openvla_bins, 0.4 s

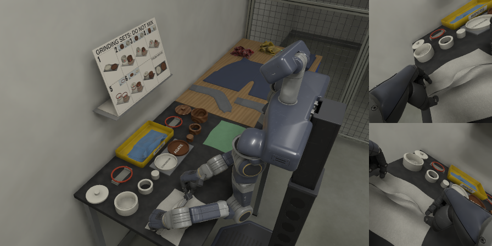R 8 319 1397, -10 86 51, -88 -32 36, 0, tips 14 29 124, 18 43 123, 6 45 63, -10 43 56, -22 42 51. L -91 424 1281, 6 67 74, 87 32 -36, 22, tips 15 -21 124, 15 -73 125, 7 -44 74, -10 -40 66, -22 -39 60. Base. Camera 1170, 1 -78 -63

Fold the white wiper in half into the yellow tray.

128 128 128 128 128 128 0 128 128 128 128 128 128 128 128 128 128 128 128 128 128 128 129 129 128 128 128 128 60 128 128 128 128 128 128 128 128 128 128 128 128 128 128 128 128 128 128
